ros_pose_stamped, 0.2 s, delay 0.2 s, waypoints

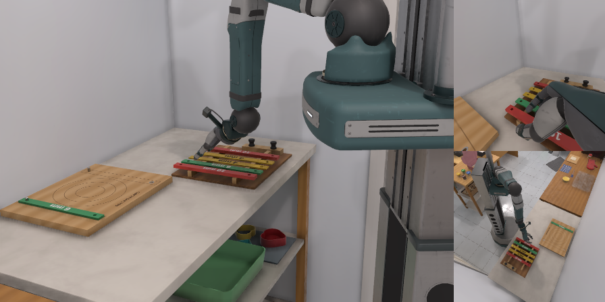R 394 -463 94, 69 -13 -71, -19 -98 0, 17, tips 15 24 124, 15 69 125, 7 43 74. Base. Camera 279 996 587, 2 -95 -32, -100 -2 -2
pose: {position: {x: 0.3944, y: -0.4629, z: 0.0940}, orientation: {x: 0.922, y: -0.087, z: 0.376, w: 0.035}}
gripper: {position: 0.0172}
thumb: {thumb_x: 0.0151, thumb_y: 0.0241, thumb_z: 0.1244}
index: {index_x: 0.0151, index_y: 0.0694, index_z: 0.1252}
middle: {middle_x: 0.0066, middle_y: 0.0432, middle_z: 0.0739}
base: {forward: 0.0000, left: 0.0000, turn_left: 0.000}

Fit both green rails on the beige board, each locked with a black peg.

pose: {position: {x: 0.3320, y: -0.5138, z: 0.0742}, orientation: {x: 0.912, y: -0.145, z: 0.376, w: 0.073}}
gripper: {position: 0.0173}
thumb: {thumb_x: 0.0153, thumb_y: 0.0235, thumb_z: 0.1245}
index: {index_x: 0.0149, index_y: 0.0697, index_z: 0.1251}
middle: {middle_x: 0.0066, middle_y: 0.0436, middle_z: 0.0731}
base: {forward: 0.0003, left: 0.0000, turn_left: -0.001}
